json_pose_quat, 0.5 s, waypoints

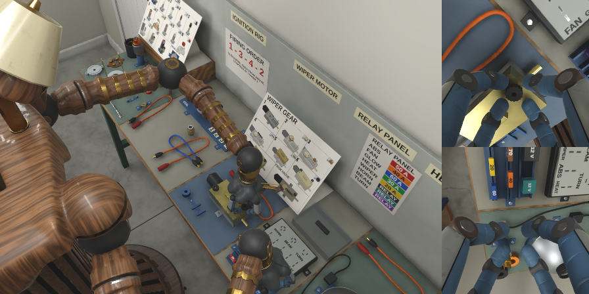R 427 -514 158, 19 -15 -97, 68 -70 24, 30, tips 0 -25 179, 25 0 179, 0 25 179, -25 0 179. L 552 -222 87, -2 0 -100, -2 -100 0, 34, tips 0 26 179, 27 0 179, 0 -27 179, -27 0 179. Base. Camera 76 -760 1338, 35 51 -78, 81 -58 -1
{"right": {"position": [0.427, -0.514, 0.158], "rotation": [0.105, 0.919, 0.375, 0.062], "gripper": 0.030, "thumb": [0.000, -0.025, 0.179], "index": [0.025, 0.000, 0.179], "middle": [0.000, 0.025, 0.179], "ring": [-0.025, 0.000, 0.179]}, "left": {"position": [0.552, -0.222, 0.087], "rotation": [0.000, 1.000, -0.010, -0.009], "gripper": 0.034, "thumb": [0.000, 0.026, 0.179], "index": [0.027, 0.000, 0.179], "middle": [0.000, -0.027, 0.179], "ring": [-0.027, 0.000, 0.179]}, "base": [0.000, 0.000, 0.000]}

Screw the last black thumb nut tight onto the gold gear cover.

{"right": {"thumb": [0.000, -0.024, 0.179], "index": [0.024, 0.000, 0.179], "middle": [-0.001, 0.025, 0.178], "ring": [-0.026, 0.000, 0.179]}, "left": {"position": [0.552, -0.221, 0.087], "rotation": [-0.002, 0.897, 0.441, -0.006], "thumb": [0.000, 0.027, 0.179]}}
